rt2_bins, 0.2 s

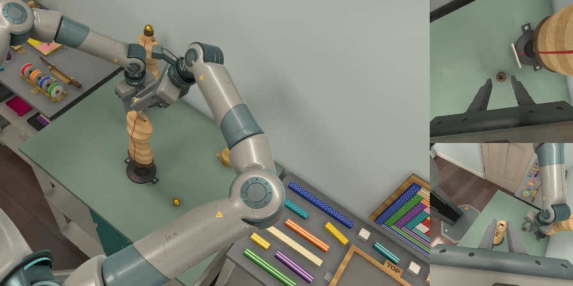R 560 7 356, -24 55 -80, 92 39 0, 27. L 702 164 51, 0 0 -100, 98 -22 0, 51. Base. Camera 51 -503 1199, 52 27 -81, 60 -79 13

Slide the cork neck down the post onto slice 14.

0 128 129 121 128 128 128 210 128 128 121 128 128 128 153 128 128 128
